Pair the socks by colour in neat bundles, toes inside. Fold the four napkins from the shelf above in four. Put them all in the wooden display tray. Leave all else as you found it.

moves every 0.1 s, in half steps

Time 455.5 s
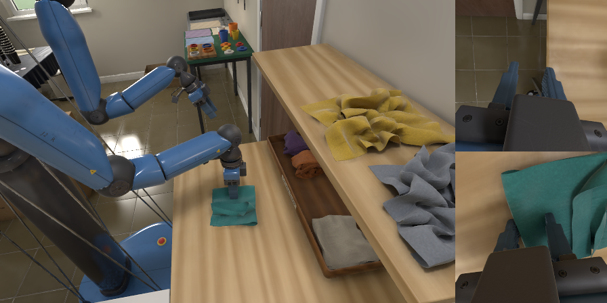C541 R491668389500600495497495400032e424599348 L474635467547588499497500400036e377604434

R499502490500500500490
R499502490
R499502490500500500490
R497502490
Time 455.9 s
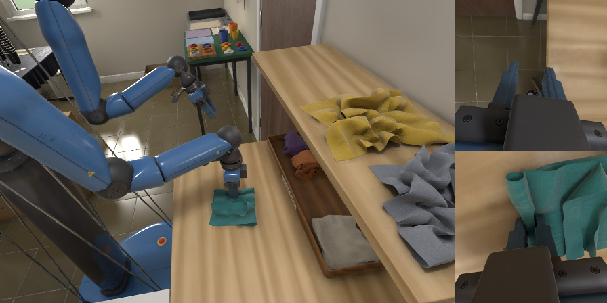C541 R491667387500600495497495400013e424599347 L474635466547588499497500400036e377604434

R497504490500500502493
R497504492500500502493
R499504492500500500495
R499504494500500500495
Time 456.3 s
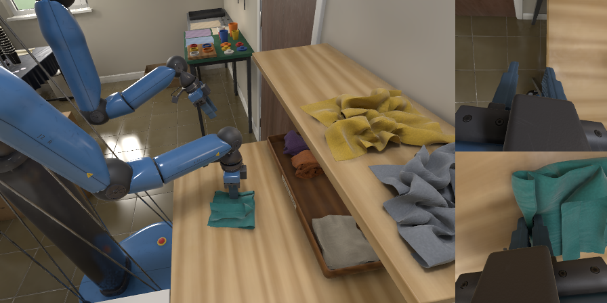C541 R491667385500600495497495400010e423600346 L474635467547588499497500400036e377604434

R498504498500500500495
hold
R498504498
hold
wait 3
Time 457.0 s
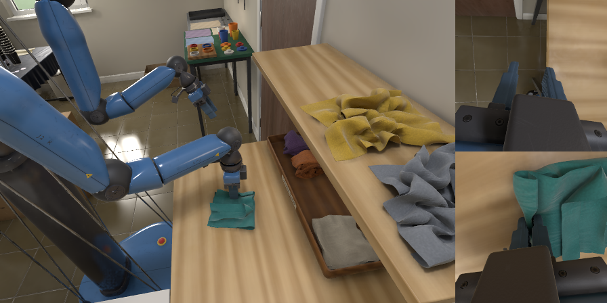C541 R491667385500600495497495400009e423600346 L474635467547588499497500400036e377604434

R499488492496496501500
R498470486492492501500
R500462486490492501500
R500460486490492501500
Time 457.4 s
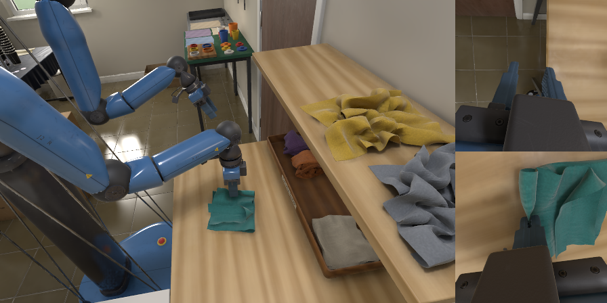C541 R491661382500599490502490401003e423600346 L474635466547588499497500400036e377604434

R500458484490492499500
R501460480492492499500
R501462478492490501500
R501460480492490501500
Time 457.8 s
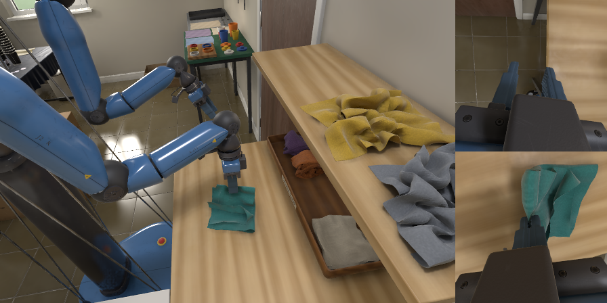C541 R491652378502599483509483402003e422600345 L474635466547588499497500400036e377604434

R501460480492492499500
R501464480492492499500
R500478488
hold
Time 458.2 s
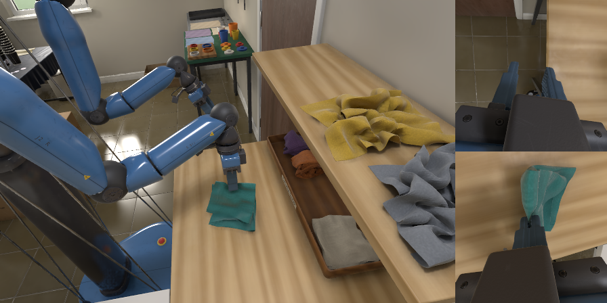C541 R491646375503598480514479403003e422600345 L474635466547588499497500400036e377604434

hold
hold
hold
R503486492499490496500
R506472487499482492500
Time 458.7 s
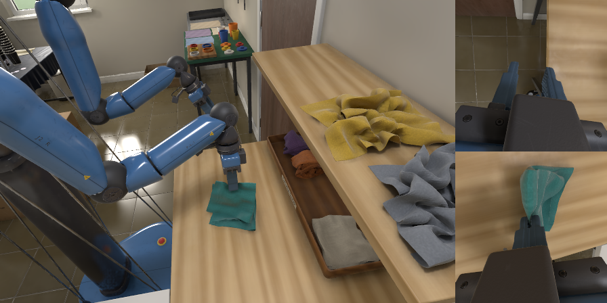C541 R491645374505598479516479404003e421600345 L474635467547588499497500400036e377604434

R506468487499480490500
R508468487497478490500
R508468487497478490500
R508468487497480490500
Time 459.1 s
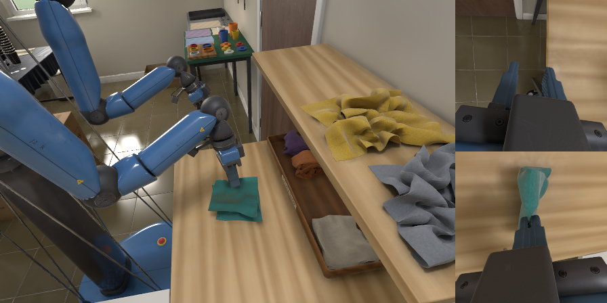C541 R493638371516597480530476408003e418601342 L474635466547588499497500400036e377604434

R508468487497480490500
R510470489497478490500
R515476492496478489500
R520484499494476487500
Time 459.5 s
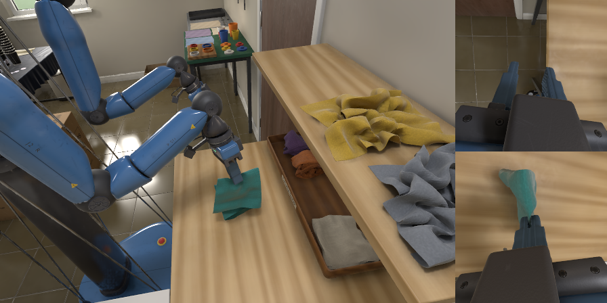C541 R495631369527594481543471414003e415602340 L474635466547588499497500400036e377604434

R522488503494474487500
R522490503492474485500
R522490501492476485500
R522488501494476485500
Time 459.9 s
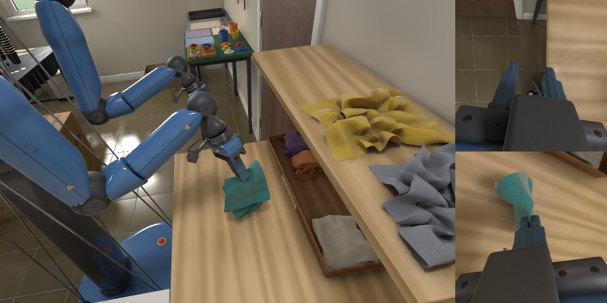C541 R500629369541590483555461426003e413603339 L474635466547588499497500400036e377604434

R522486503494476485500
R522488503494476485500
R522488503494474487500
R522486503492474487500
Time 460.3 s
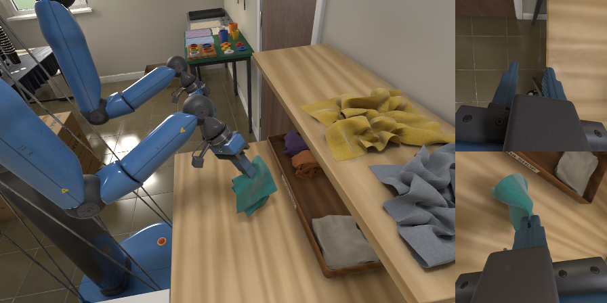C541 R505627370552585487562453437003e410603337 L474635466547588499497500400036e377604434

R522488503492476485500
R522488503494476485500
R520486505494476485500
R518488505494476487500
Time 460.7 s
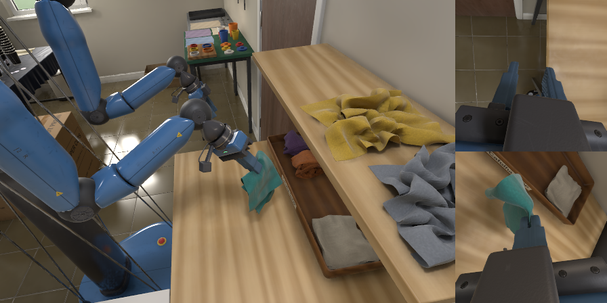C541 R510623371564577494567441455003e407604336 L474635466547588499497500400036e377604434

R512494502497486492500
R504498501499496496500
hold
hold
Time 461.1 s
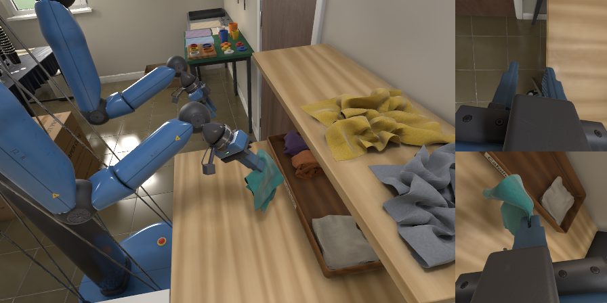C541 R512623371567574497567438460003e406604335 L474635466547588499497500400036e377604434

R500498500
hold
hold
hold
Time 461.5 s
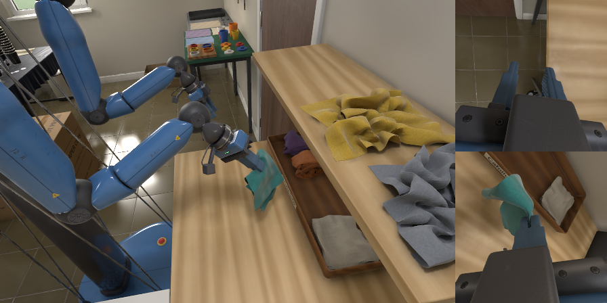C541 R512623371567574497567438460003e406604335 L474635466547588499497500400036e377604434

hold
hold
hold
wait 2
R518500503497492495500
